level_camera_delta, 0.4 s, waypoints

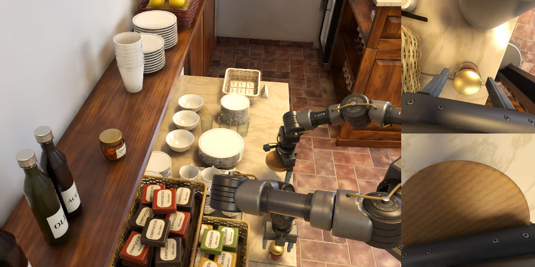R 355 1210 1186, 0 100 0, -20 0 98, 108. L 270 1200 792, 1 100 5, 99 0 -15, 76. Camera 1255, 0 64 77, 100 0 0

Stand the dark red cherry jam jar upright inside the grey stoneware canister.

R499499499500500500490 L501500498494499500500
